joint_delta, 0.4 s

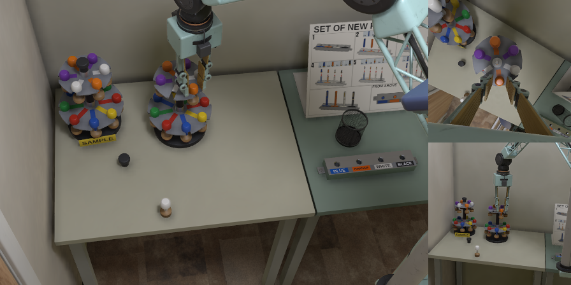R joints -45 40 89 0 51 25, 625 603 1041, 0 0 -100, 35 -94 0, 41. Torso joints 142. Camera -424 761 2296, 55 -12 -82, -15 -99 5

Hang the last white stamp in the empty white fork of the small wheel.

R499494496500510501501
